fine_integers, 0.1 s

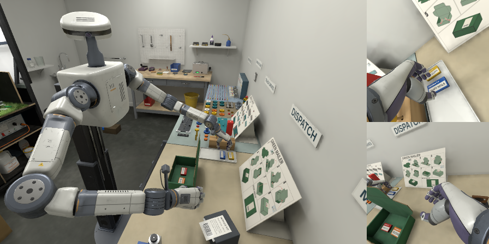R 542 -246 213, -1 79 -62, 100 1 0, 36, tips 15 21 124, 21 73 125, 4 72 125, -13 73 122, -27 75 109. L 701 267 73, 0 0 -100, -100 -2 0, 43, tips 15 -18 125, 21 -75 126, 4 -75 125, -12 -77 121, -28 -78 110. Base. Camera 592 -765 812, -15 87 -47, 98 17 1
54218,-24589,21312,-16697,-16864,-8152,3619,1472,2133,12427,2091,7260,12508,408,7244,12543,-1267,7309,12172,-2721,7526,10946,70131,26707,7307,22437,-21986,-59,4277,1492,-1751,12450,2100,-7539,12551,380,-7518,12516,-1218,-7668,12128,-2780,-7811,10958,0,0,0

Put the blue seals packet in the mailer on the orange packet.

54196,-24584,21324,-16693,-16866,-8158,3670,1478,2088,12393,2095,7268,12506,367,7308,12472,-1267,7234,12139,-2729,7540,10947,70119,26695,7059,22390,-22038,-60,4327,1499,-1717,12452,2095,-7531,12554,382,-7466,12514,-1216,-7672,12124,-2775,-7828,10957,-4,-3,-2
